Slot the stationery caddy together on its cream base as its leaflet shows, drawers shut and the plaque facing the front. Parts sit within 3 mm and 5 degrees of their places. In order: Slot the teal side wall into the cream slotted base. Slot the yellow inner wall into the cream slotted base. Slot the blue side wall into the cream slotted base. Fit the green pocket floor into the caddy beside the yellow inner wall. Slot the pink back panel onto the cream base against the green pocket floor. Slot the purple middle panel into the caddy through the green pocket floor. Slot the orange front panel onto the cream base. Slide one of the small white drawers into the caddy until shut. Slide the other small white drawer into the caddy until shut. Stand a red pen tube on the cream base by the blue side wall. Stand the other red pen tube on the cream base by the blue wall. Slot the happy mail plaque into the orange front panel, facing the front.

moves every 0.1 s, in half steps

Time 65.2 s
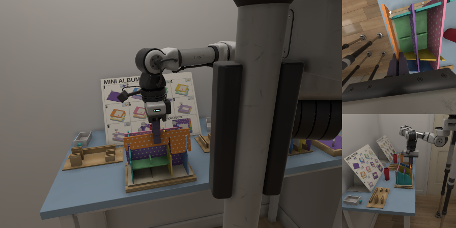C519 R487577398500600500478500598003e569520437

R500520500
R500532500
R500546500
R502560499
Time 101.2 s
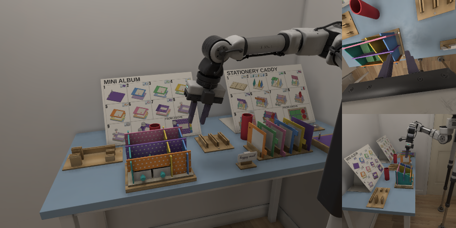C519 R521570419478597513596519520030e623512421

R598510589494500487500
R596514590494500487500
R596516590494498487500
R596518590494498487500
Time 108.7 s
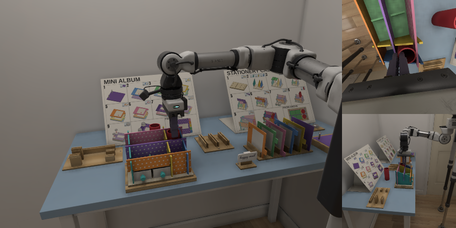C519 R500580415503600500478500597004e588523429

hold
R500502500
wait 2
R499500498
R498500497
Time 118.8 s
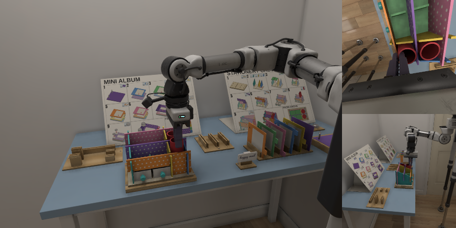C519 R503583402500600501478499597004e589522429

hold
R499502498497500499518
hold
hold
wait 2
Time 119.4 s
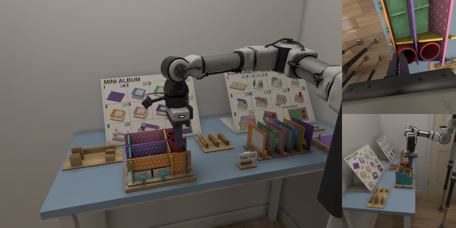C519 R503583403501600501478499597004e589522429

hold
hold
hold
hold
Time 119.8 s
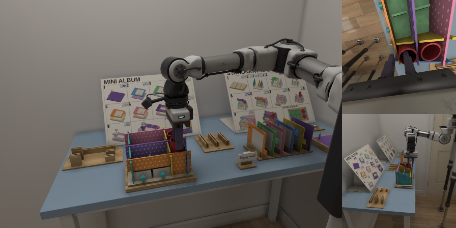C519 R503583402501600500478500597022e589522429

hold
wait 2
R500480500
R500462500500500500510
R506458501
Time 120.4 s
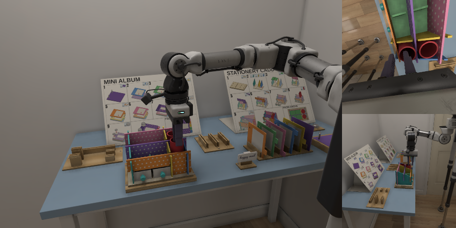C519 R503579402500600500478500598022e589520429

R514464503
R539476508
R565490514
R591508521
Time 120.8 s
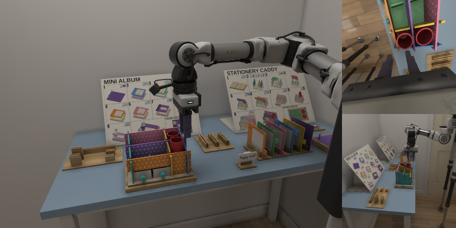C519 R511574404500600500478500597032e598518428

R606524525
R609534526
R609540526
R608544524
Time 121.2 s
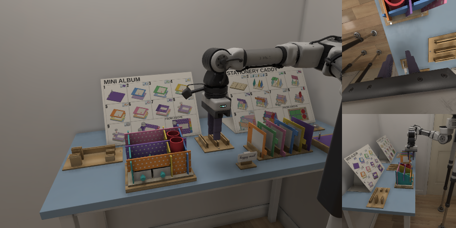C519 R534580410500600500478500597032e624523423

R607546523500498500500
R599546523
R589544522e586530445
R568534515501500497500e560522457
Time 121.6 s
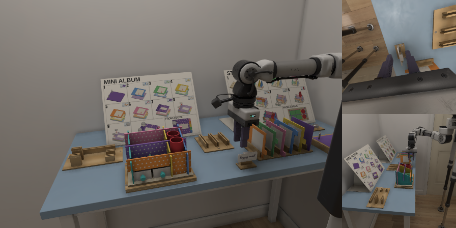C519 R556590414499600500477500597032e647530412

R544522509e540514471
R522510504
hold
hold
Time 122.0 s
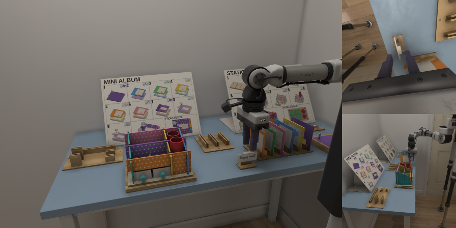C519 R562593416500600500477500597032e652532407

hold
R497520502
R494540502500502500500
R496546501
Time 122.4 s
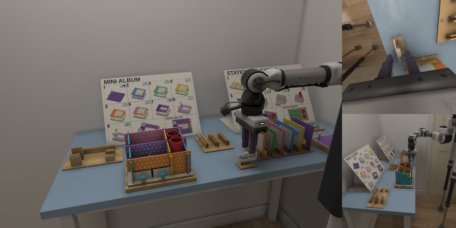C519 R562597416500600500477500597032e651533408

R498538501
R500522500
hold
hold
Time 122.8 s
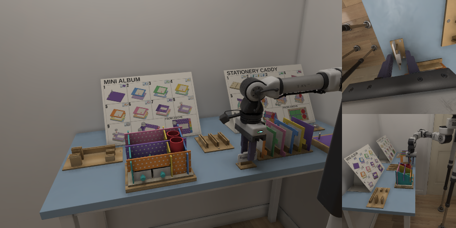C519 R561603416500600500478500597032e651536409

R500500500500500500468
hold
hold
hold
hold
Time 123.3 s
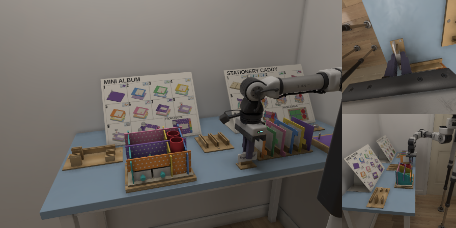C519 R561603416500600500477500597010e651536409

hold
hold
hold
R500476500
R500454500
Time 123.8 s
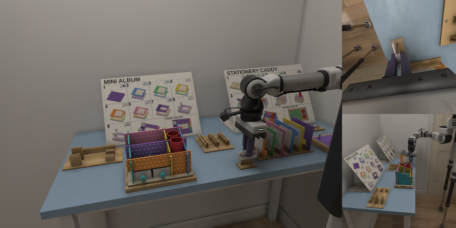C519 R561599416500600500478500597010e651535409

R499446498
R498448497
R488442489
R473436477
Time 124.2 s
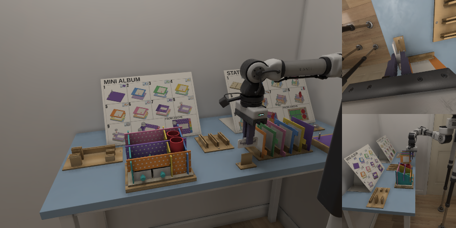C519 R559587414500600500478500598010e650528409

R447436461
R423440446
R403450442
R395462443e378468555
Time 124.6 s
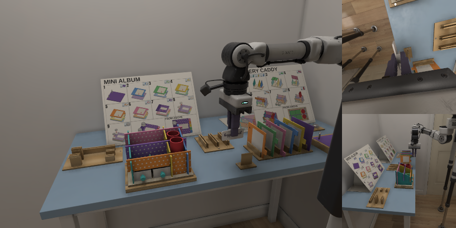C519 R542575403501600501478500597010e633519418

R389474449
R385482457
R380490467
R376496477
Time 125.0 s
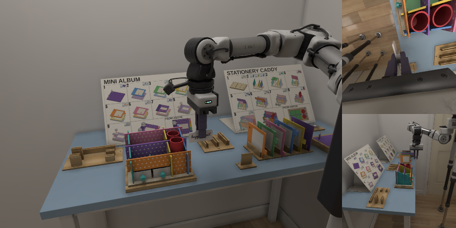C519 R516571394501600500478500597010e604513426

R374504488501500502500
R376512498
R385524507
R397534511
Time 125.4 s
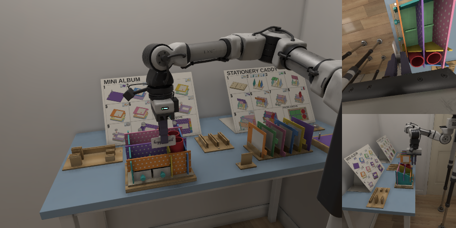C519 R490575394501600500478500597010e577513426

R428538512
R463536510
R487522509
hold
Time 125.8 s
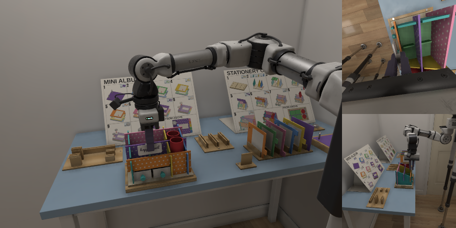C519 R483581395501600501478499597010e567517424

hold
hold
R501510502
R501520504
R501522504e497516502
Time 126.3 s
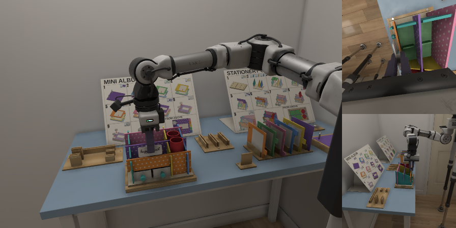C519 R483582395501600501478499597010e568518425

R499518503e499516503
R501514504
R500510507
R499508506
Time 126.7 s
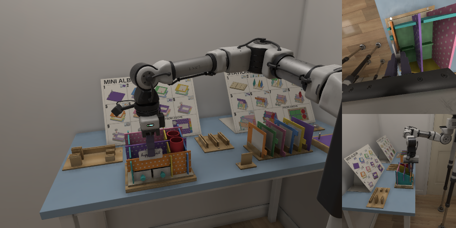C519 R483586397501600501478499597010e568521425

R499510503
R499514503
R499516503
hold
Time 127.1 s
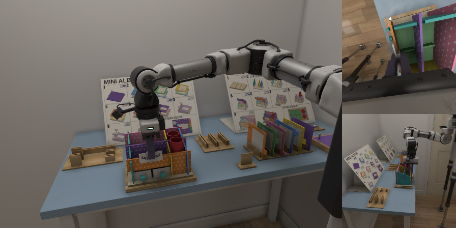C519 R483589397501600501478500598010e567522425

hold
hold
R498508501
R498514501
